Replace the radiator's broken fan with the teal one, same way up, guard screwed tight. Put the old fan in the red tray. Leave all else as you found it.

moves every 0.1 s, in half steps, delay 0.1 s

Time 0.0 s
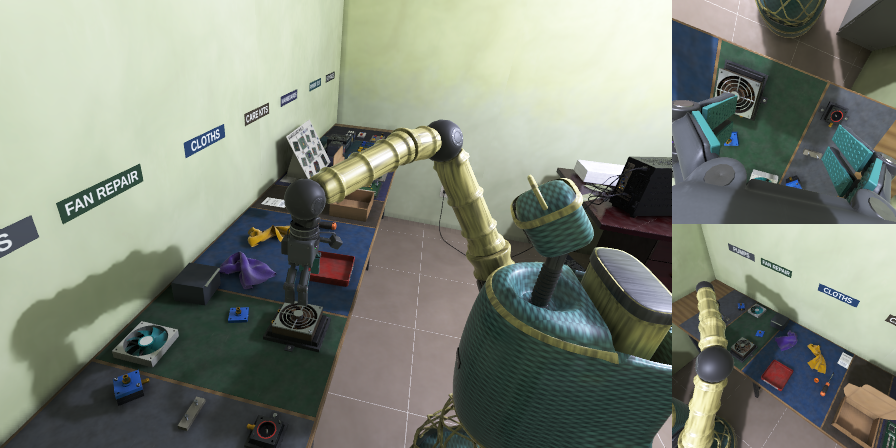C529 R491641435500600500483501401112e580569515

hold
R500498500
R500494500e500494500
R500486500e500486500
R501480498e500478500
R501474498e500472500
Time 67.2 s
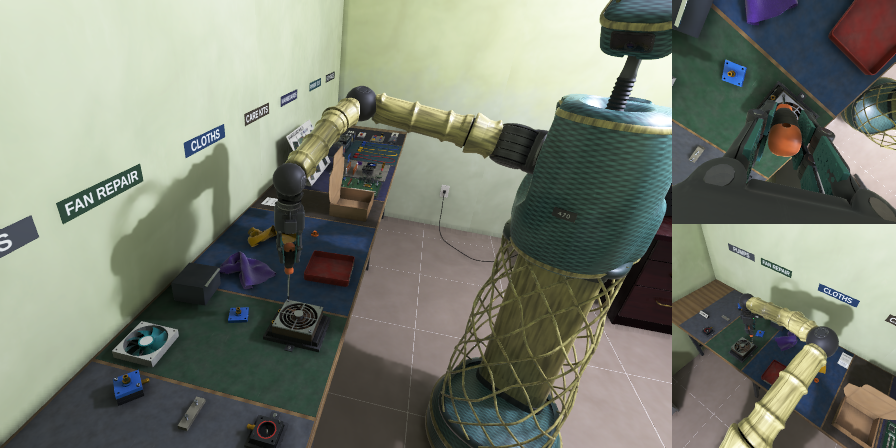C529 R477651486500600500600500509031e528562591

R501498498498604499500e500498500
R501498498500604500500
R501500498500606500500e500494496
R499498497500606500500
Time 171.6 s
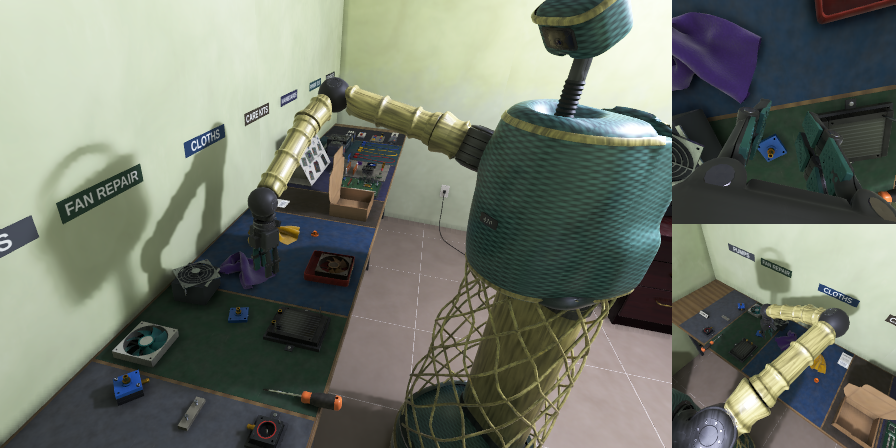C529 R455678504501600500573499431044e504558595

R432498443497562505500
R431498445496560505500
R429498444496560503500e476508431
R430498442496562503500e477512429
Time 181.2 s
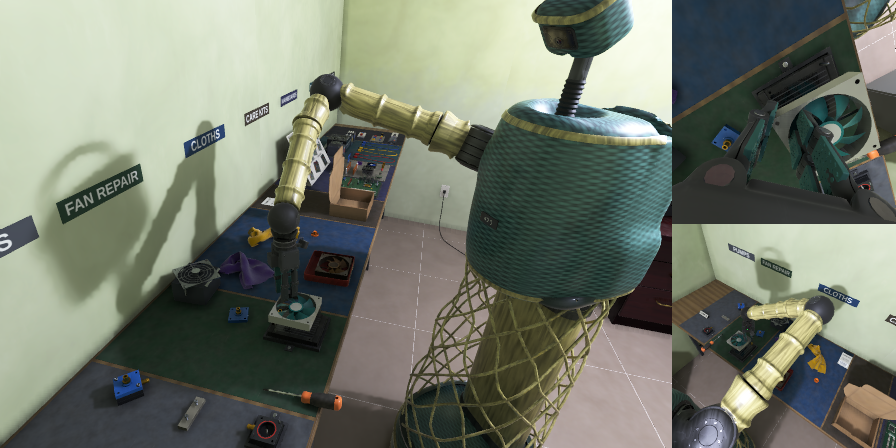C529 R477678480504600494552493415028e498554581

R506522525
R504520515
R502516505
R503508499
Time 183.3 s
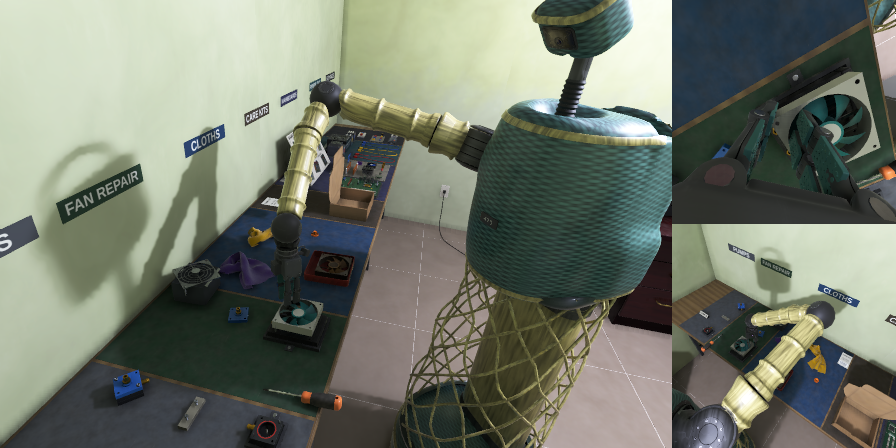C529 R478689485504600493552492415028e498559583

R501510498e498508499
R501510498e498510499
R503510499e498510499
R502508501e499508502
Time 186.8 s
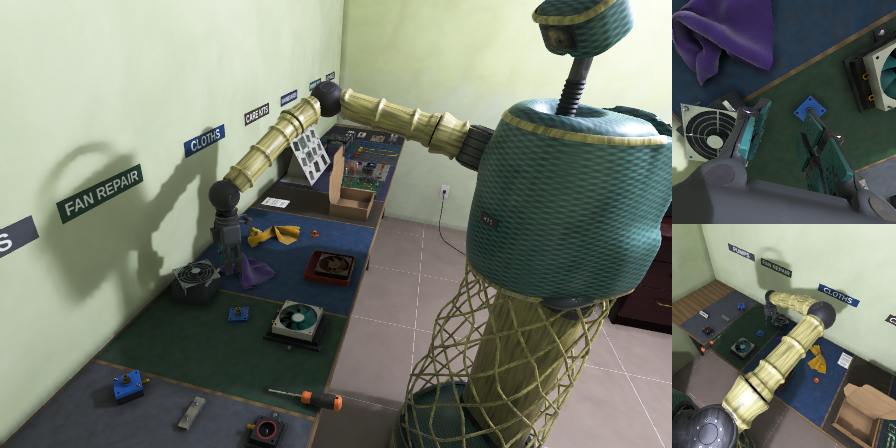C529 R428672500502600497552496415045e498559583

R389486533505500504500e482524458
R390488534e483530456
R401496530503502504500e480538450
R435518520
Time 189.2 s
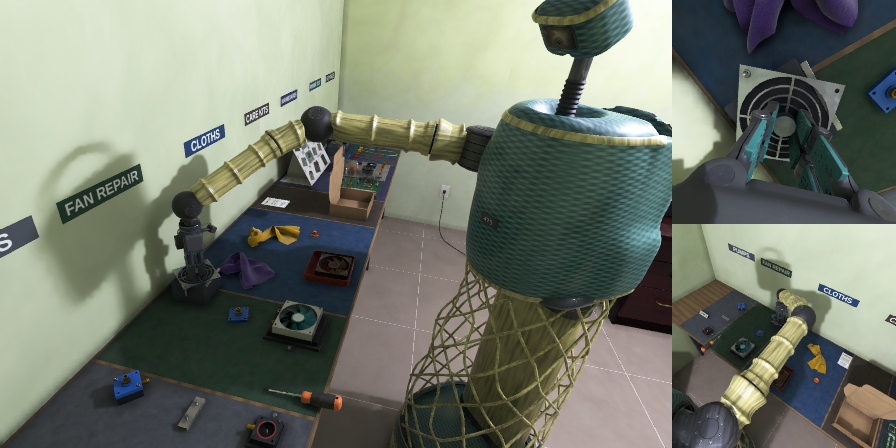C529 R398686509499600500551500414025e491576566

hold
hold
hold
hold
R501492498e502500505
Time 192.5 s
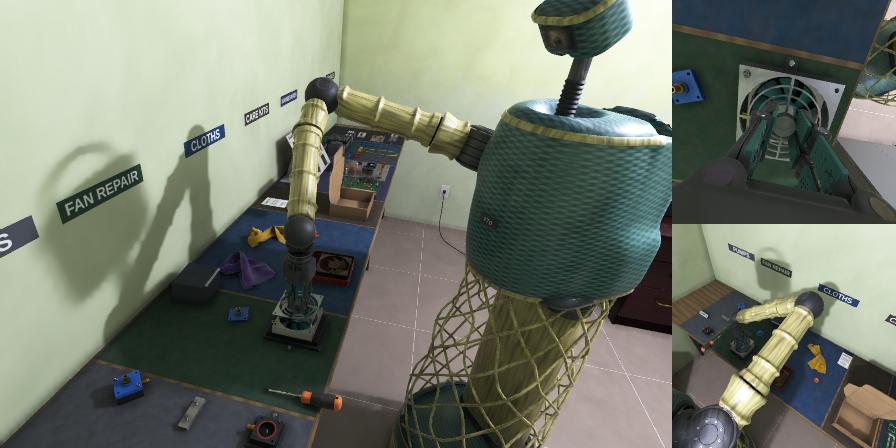C529 R486682471500600501594500467025e495554569

hold
hold
hold
hold
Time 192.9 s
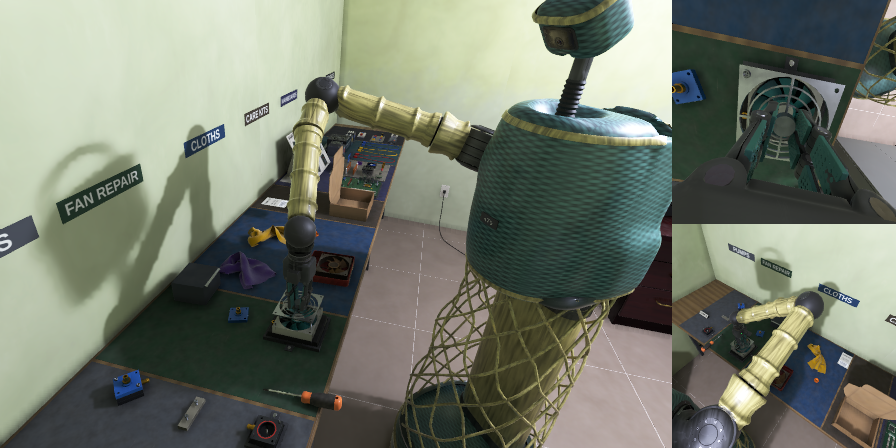C529 R487681471500600501594500467025e495554569

R501500498
R499502497
R499504497497500501500
R499508497
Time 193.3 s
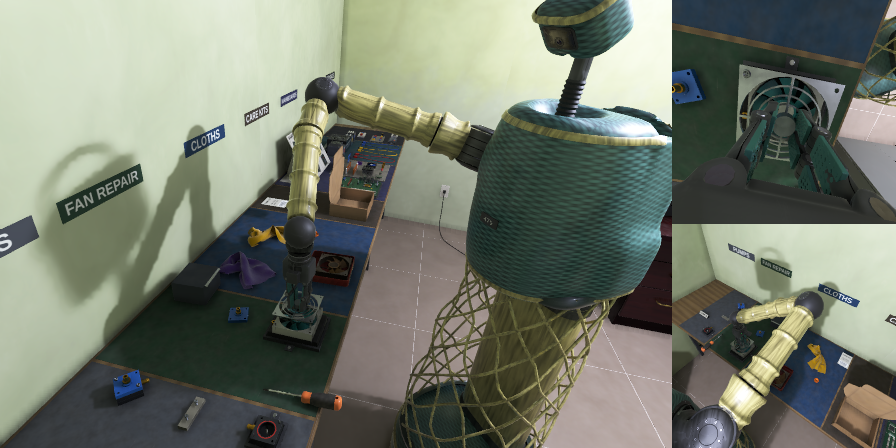C529 R486682471500600500594500467025e495554569

R499510497
R499510497
R501510498
R500510500
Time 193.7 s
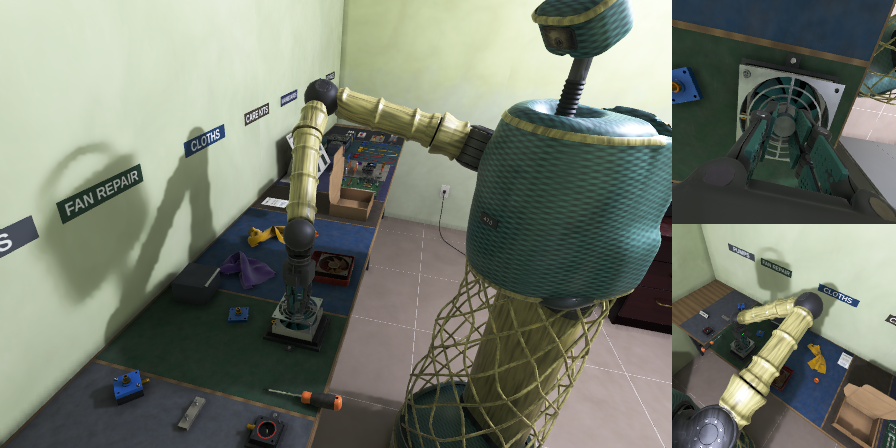C529 R486684471500600499594500467025e495555569

R500510500
R500510500e497514501
R500510500e498512504
R500510500
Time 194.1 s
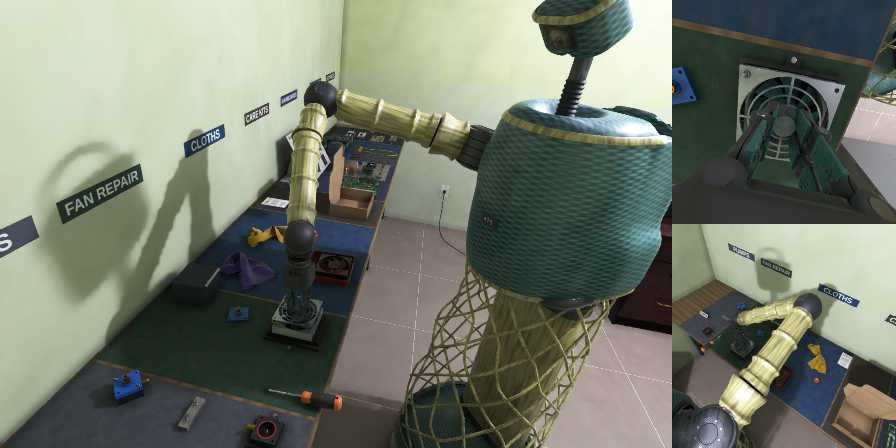C529 R486686471500600499594500467025e494557568

R503510499
R503510499
R501510498
R498508499
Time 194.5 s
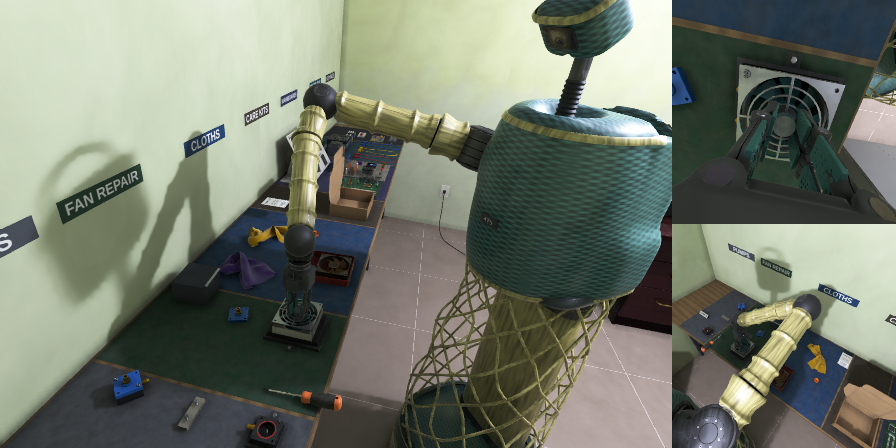C529 R486689471500600499594500467025e494559568

R500506500
R503506499
R501506498
R500508500
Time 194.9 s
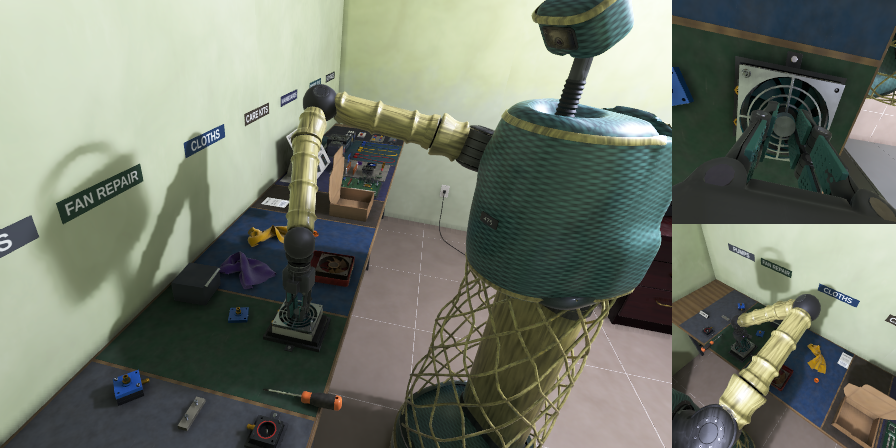C529 R486690471500600499594500467025e493559567

R500508500
R500508500
R500506500
R500506500
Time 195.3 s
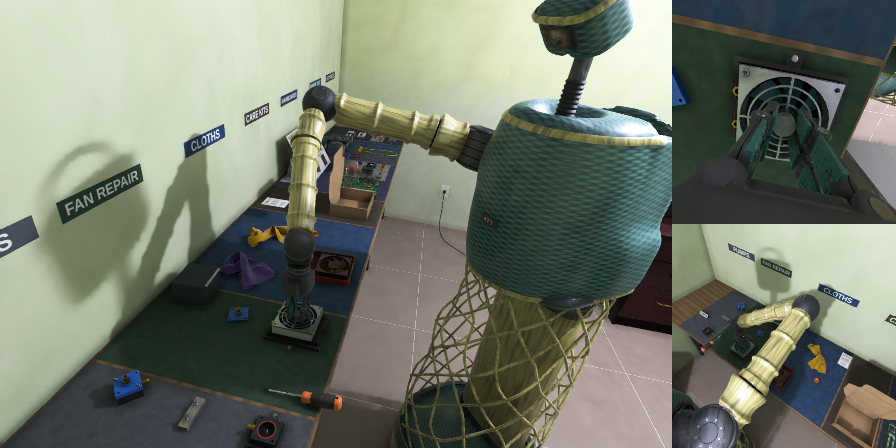C529 R486692471500600499594500467025e493560566

hold
R500500500
hold
hold
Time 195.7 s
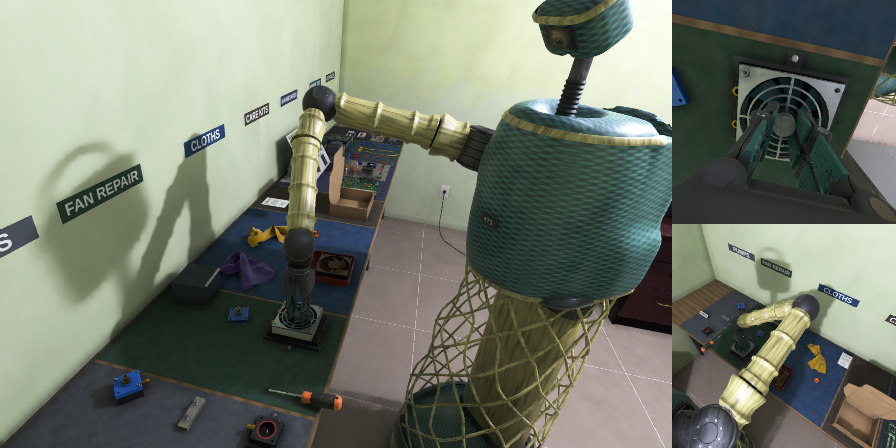C529 R486692471500600499594500467025e493560566

hold
hold
hold
R500500500500500500519
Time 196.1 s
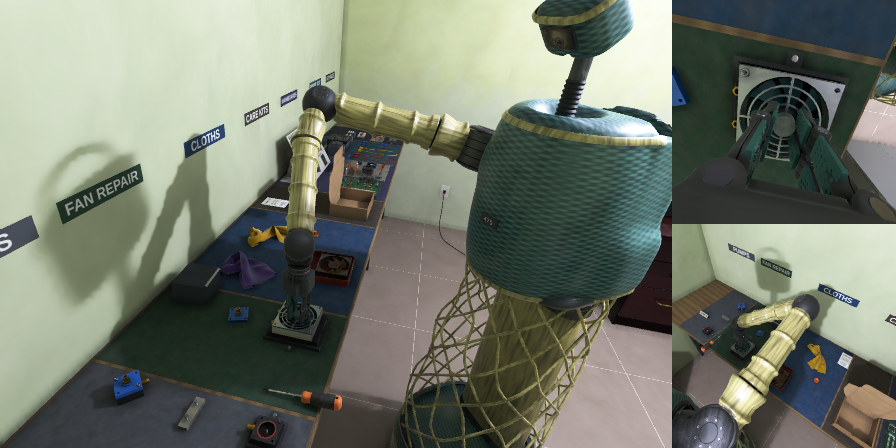C529 R486692471500600499594500467025e493560566

hold
hold
hold
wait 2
R503490499
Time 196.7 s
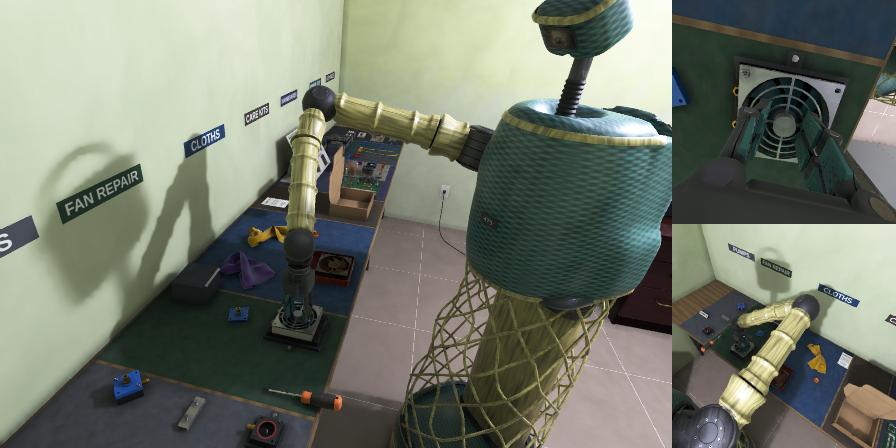C529 R486692471500600499594500467044e493560566

R503476499
R501456498
R501440498500498500500e510470520
R504438497496494500500
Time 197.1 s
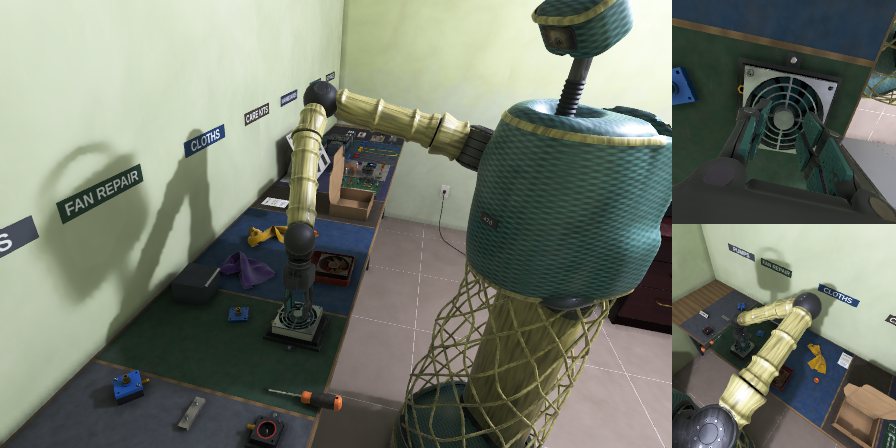C529 R486685471500600499594500467044e494557567

R507448495492488498482
R513468486481478498500
R517490479472466498500
R519500478468460498500e512540559
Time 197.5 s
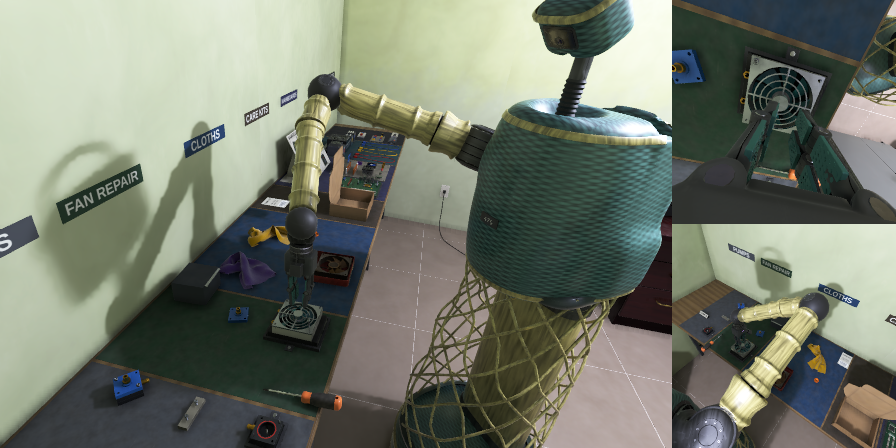C529 R488676469502599490598496479026e497553574

R519500478467460500500e512546562
R521500479467462504500e513544555
R520498476466464506500
R519504478471470506500
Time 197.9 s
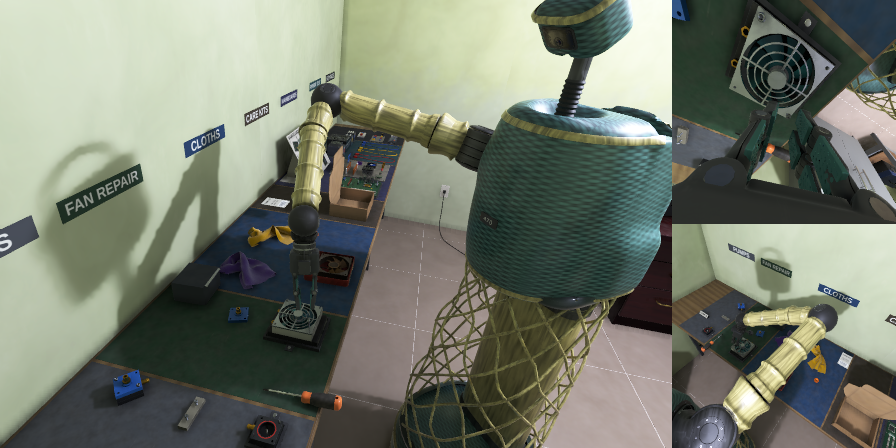C529 R492676464507594468599496509026e499561586

R514510480478478505500
R509516486488488503500
R504514491
R503508495498498499500
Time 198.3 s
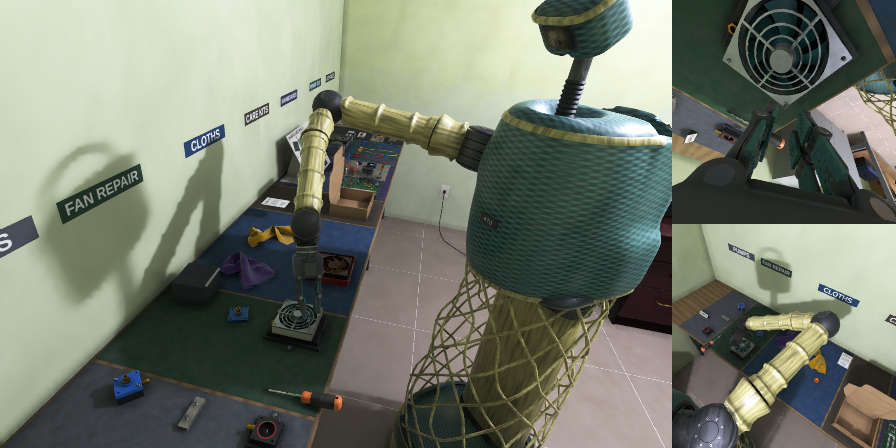C529 R495678461510589456597501523026e500567590

hold
R500500500500500500500
hold
R501500498500500500496
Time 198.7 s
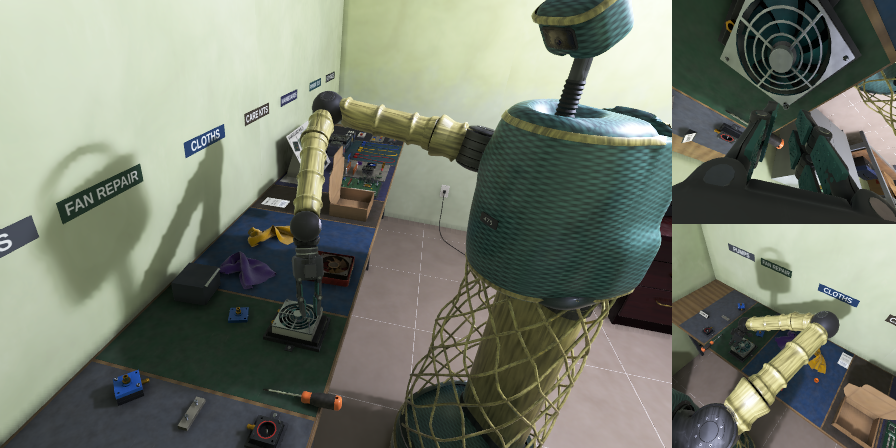C529 R495679460510589456597500524026e500568590

R501502498498500499500
R499504497496502500500
R499510497492504498500
R501514498488504497500
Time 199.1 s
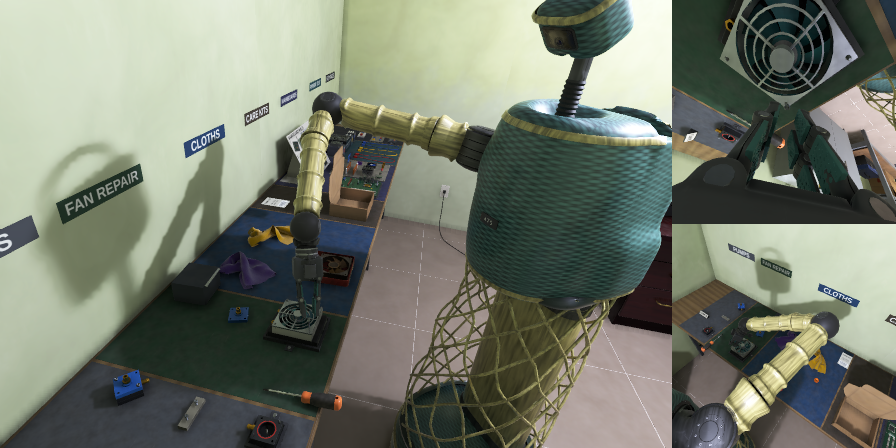C529 R495680460510588454597501523022e500569591

R501516498490502497500
R500514496492502498500
R502512492e500518504
R502512492
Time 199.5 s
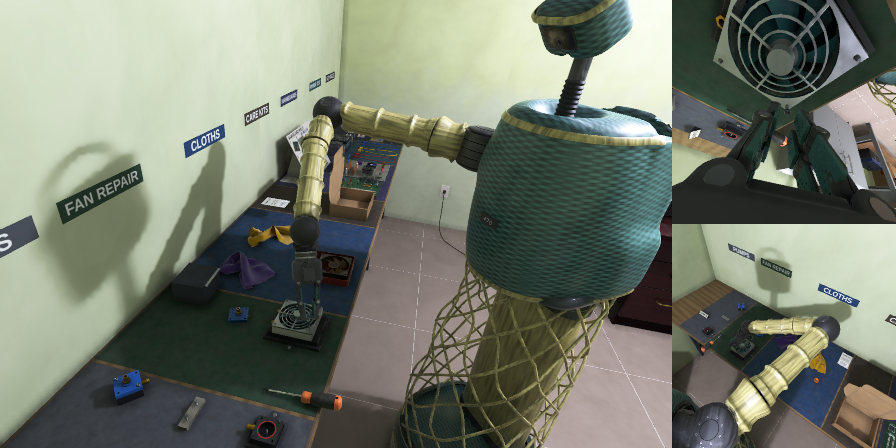C529 R495683459511585448598500521022e500573593

R502510492
R503510495
R502506496
R501504498
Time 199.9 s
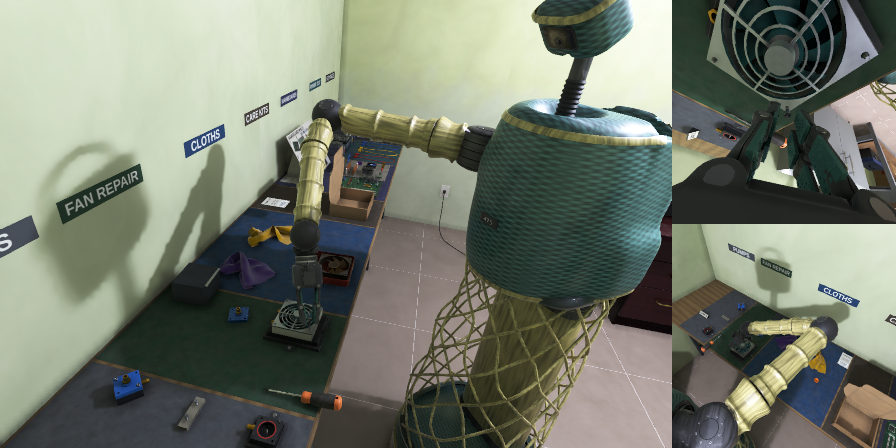C529 R495685458511585448598500521022e500575591

hold
R501500498
hold
hold
R500498500500500500491
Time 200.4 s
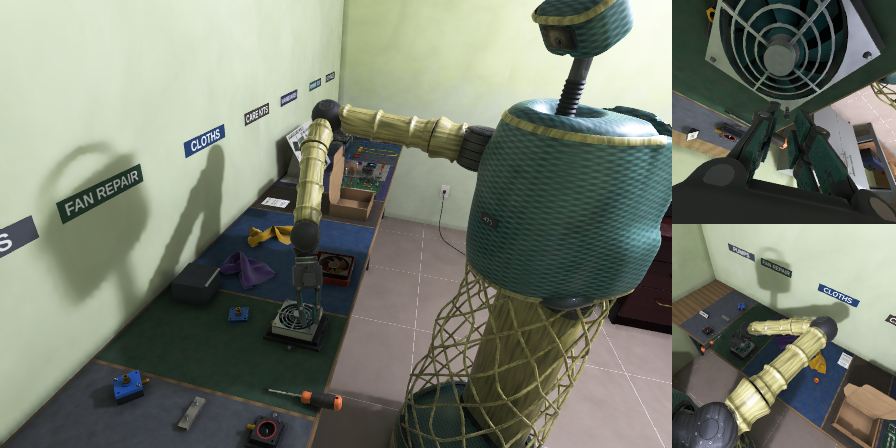C529 R495686458511585448598500521022e500575591

hold
hold
hold
R501500498500500500495
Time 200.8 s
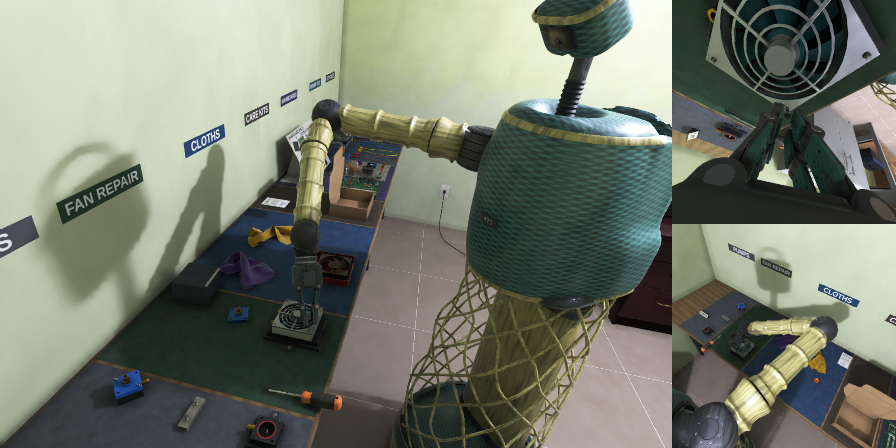C529 R495685458511585448598500521013e500575591

hold
R501500498500500500497
hold
hold
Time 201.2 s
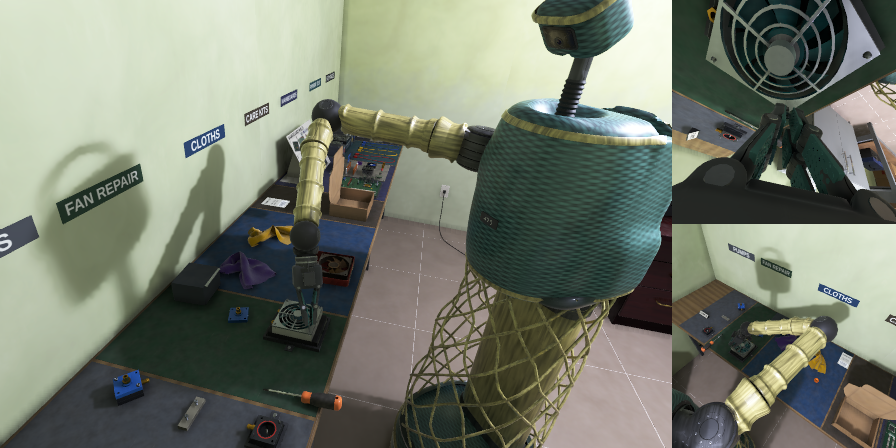C529 R495685458511585448598500521008e500575591

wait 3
R500502500
hold
hold
R501502498504500502500
R502502496507500503500
R502500492513500504500
R503500490519500502500
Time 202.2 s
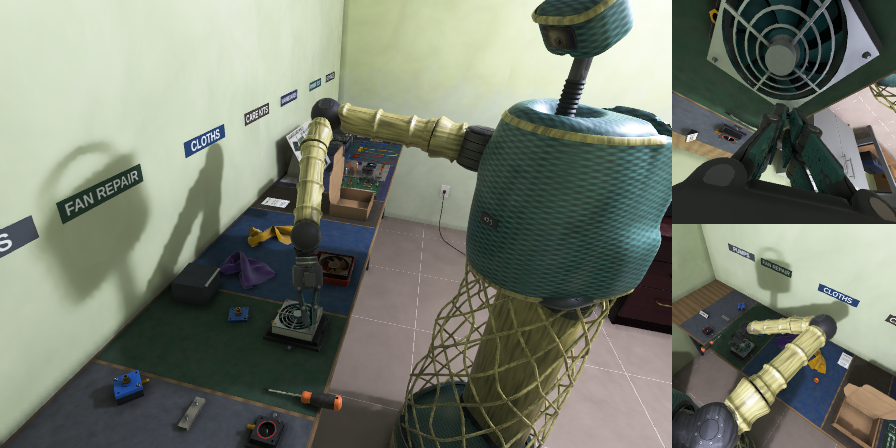C529 R495685458510587451598501521008e499574589

R503498488522500504500
R504498487524500505500e482472440
R502498486524500505500
R502500487524500505500
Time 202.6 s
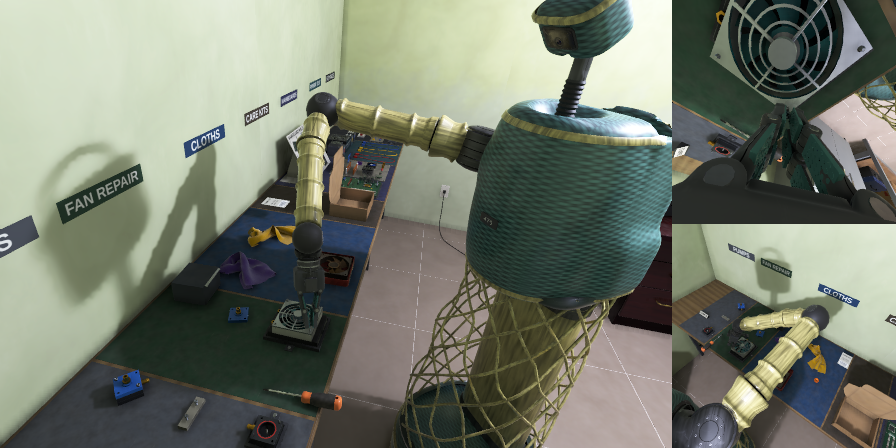C529 R496685455507594466598500521008e496567579

R503500488524500505500
R503500488524500505500
R503500488526500506500
R503500488524500505500e491480427
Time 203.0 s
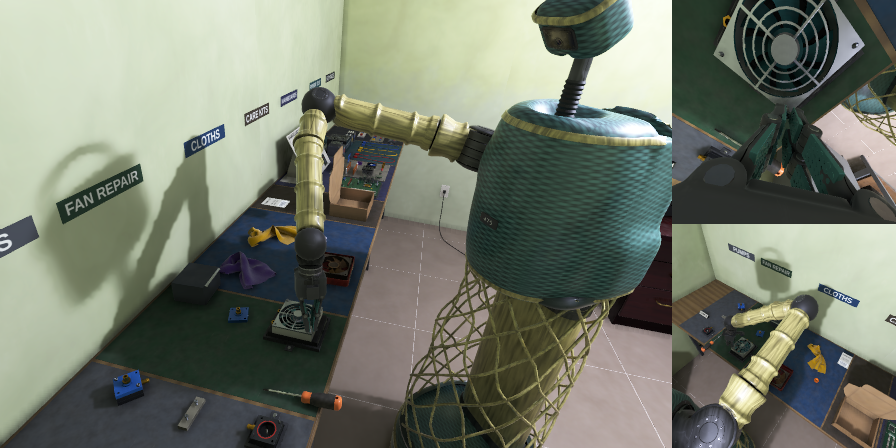C529 R496686453503598483598500521008e493561565

R503500488522500504500e493484441
R503502493518500504500
R503500495512500503500
R502500496508500502500
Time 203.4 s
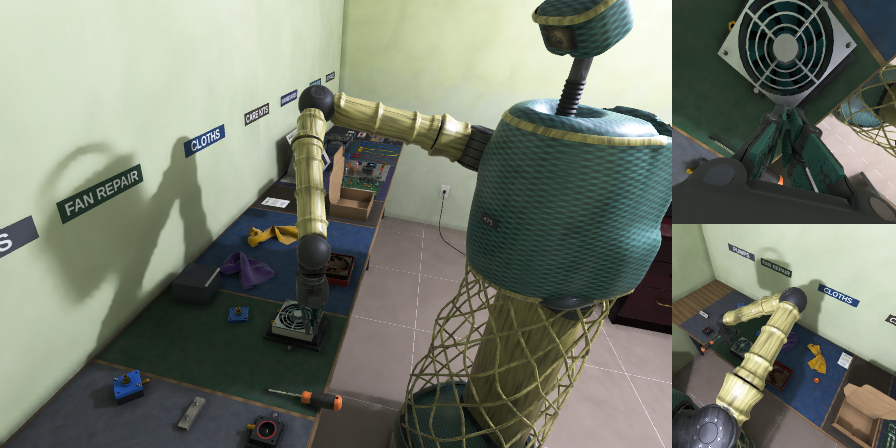C529 R497686451500600497598501521008e491557552

hold
hold
hold
hold
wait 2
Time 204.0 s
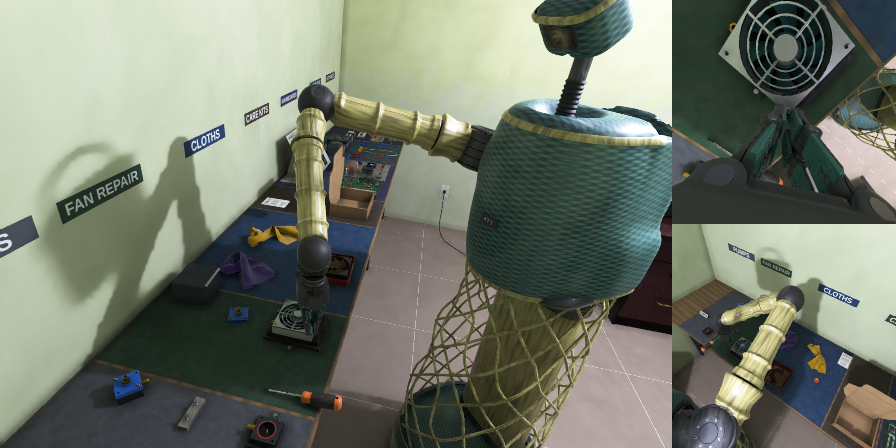C529 R497686451499600500598501521008e491557548

R500502500
R500504500
hold
R501504498
R501504498
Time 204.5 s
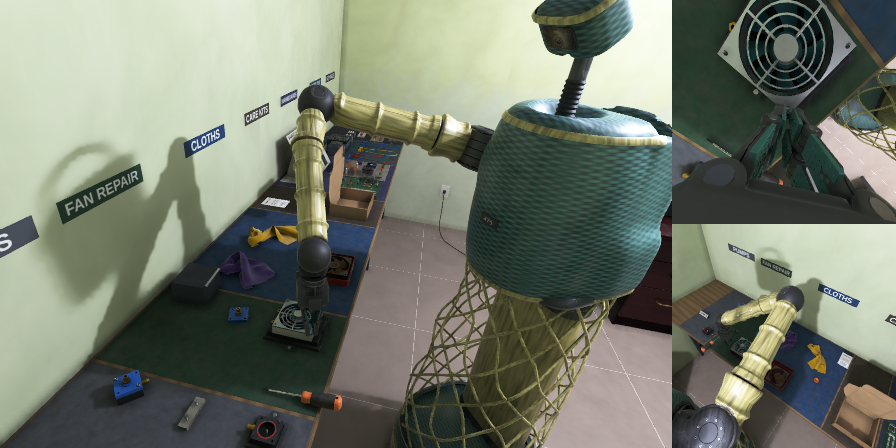C529 R497686451499600500598501521008e491557548

R502506501
R500508500
R500510500
R501510498
